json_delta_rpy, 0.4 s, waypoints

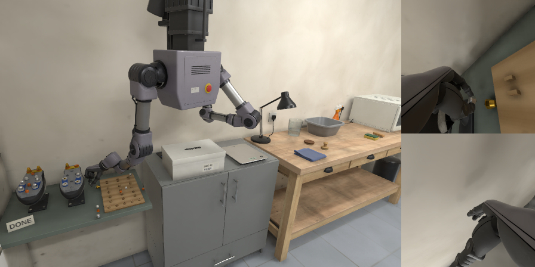R 237 -423 567, 2 -73 68, 82 40 41, 96, tips 15 -12 123, 26 105 124, 5 106 125, -16 106 122, -40 102 103. L 446 370 40, -1 50 -87, -97 -22 -11, 3, tips 14 -34 124, 22 -59 125, 5 -44 63, -12 -42 56, -28 -39 52. Base. Camera -842 777 813, 65 -68 -34, -71 -70 3

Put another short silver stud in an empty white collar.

{"right": {"position": {"x": -0.1, "y": -0.4, "z": 0.0}}, "left": {"position": {"x": -30.6, "y": 3.9, "z": 87.5}, "rotation": {"roll": 1.1, "pitch": -1.5, "yaw": 5.0}, "grip": 0.00, "thumb": {"thumb_x": 2.4, "thumb_y": -9.9, "thumb_z": -3.0}, "index": {"index_x": -1.0, "index_y": 9.6, "index_z": -3.3}, "middle": {"middle_x": 0.0, "middle_y": -0.5, "middle_z": -0.5}, "ring": {"ring_x": 0.0, "ring_y": -0.9, "ring_z": -0.9}, "little": {"little_x": 0.1, "little_y": -0.5, "little_z": -0.5}}, "base": {"forward": 0.0, "left": 0.2, "turn_left": 0.0}}
